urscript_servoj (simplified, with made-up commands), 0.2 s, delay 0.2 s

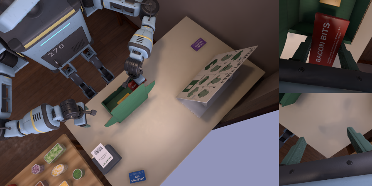R joints 96 43 -90 112 79 -87 11, 431 -182 142, 0 -1 -100, 86 -52 0, 90. L joints 94 38 -89 103 78 -84 -27, 468 168 120, 0 -1 -100, -100 3 0, 56. Torso joints 470. Base. Camera 808 -20 1049, -28 16 -95, 68 73 -9
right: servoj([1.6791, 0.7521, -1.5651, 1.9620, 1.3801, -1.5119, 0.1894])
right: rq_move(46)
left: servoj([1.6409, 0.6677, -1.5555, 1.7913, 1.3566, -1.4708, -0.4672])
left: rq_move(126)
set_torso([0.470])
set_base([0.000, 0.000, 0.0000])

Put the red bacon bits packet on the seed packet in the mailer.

right: servoj([1.6784, 0.7528, -1.5651, 1.9627, 1.3799, -1.5110, 0.1893])
left: servoj([1.6373, 0.4163, -1.5645, 1.6758, 1.3414, -1.4881, -0.3081])
left: rq_move(161)
set_base([0.000, 0.000, -0.0003])
